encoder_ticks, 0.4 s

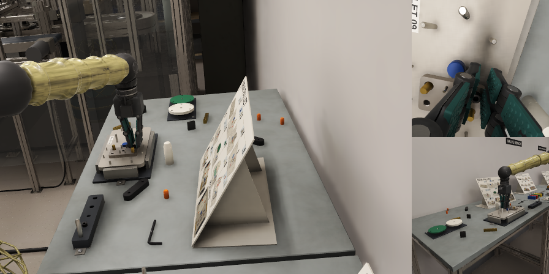R joints 120 65 54 116 -83 -77 -12, 648 -372 73, 1 0 -100, 84 -54 0, 13. Torso joints 613. Base. Camera 227 -1653 672, 42 80 -42, 86 -50 -8
3417,2789,2657,3363,1108,1172,1914,13,613,0,0,2048

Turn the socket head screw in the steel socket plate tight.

3425,2790,2644,3344,1113,1175,2450,0,615,0,0,2048
